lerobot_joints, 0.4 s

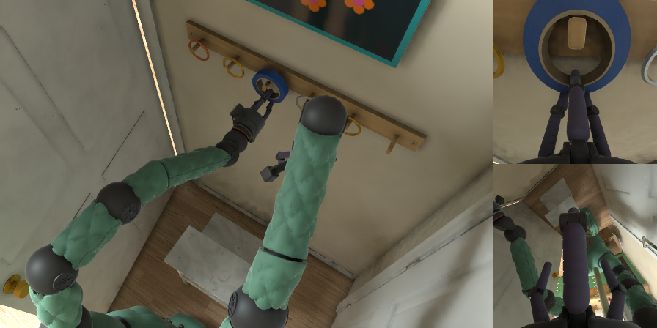R joints -22 41 -9 40 -21 115 14, 563 -128 1433, 0 0 -100, 0 -100 0, 102. L joints -6 29 50 45 11 -35 1, 865 123 1228, 100 0 0, 0 -86 50, 23. Torso joints 295. Camera 165 -216 2233, 40 24 -88, 54 -84 2
{"right_j1.pos": -21.9, "right_j2.pos": 40.8, "right_j3.pos": -9.4, "right_j4.pos": 40.1, "right_j5.pos": -20.6, "right_j6.pos": 114.7, "right_j7.pos": 14.3, "right_grip.pos": 100, "left_j1.pos": -6.3, "left_j2.pos": 28.7, "left_j3.pos": 50.2, "left_j4.pos": 44.7, "left_j5.pos": 11.4, "left_j6.pos": -34.6, "left_j7.pos": 0.6, "left_grip.pos": 22, "t1.pos": 295.4}

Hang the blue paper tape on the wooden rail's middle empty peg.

{"right_j1.pos": -21.9, "right_j2.pos": 40.8, "right_j3.pos": -9.4, "right_j4.pos": 40.1, "right_j5.pos": -20.6, "right_j6.pos": 114.7, "right_j7.pos": 14.3, "right_grip.pos": 100, "left_j1.pos": -5.9, "left_j2.pos": 29.6, "left_j3.pos": 50.5, "left_j4.pos": 44.3, "left_j5.pos": 10.6, "left_j6.pos": -35.3, "left_j7.pos": 1.4, "left_grip.pos": 0, "t1.pos": 295.4}
